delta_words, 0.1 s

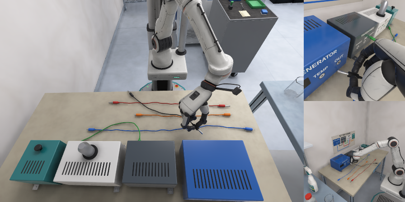R 162 631 290, 12 92 -37, -95 0 -33, 0, tips 24 51 154, 29 80 156, 9 64 90, -14 61 80, -31 59 73. Base. Camera 1564, -5 81 58, 100 6 0

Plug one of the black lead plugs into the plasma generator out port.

R left 15 down 9 tipaway 1 cw 9t503517492i501484491m500499500r500500500l501500501
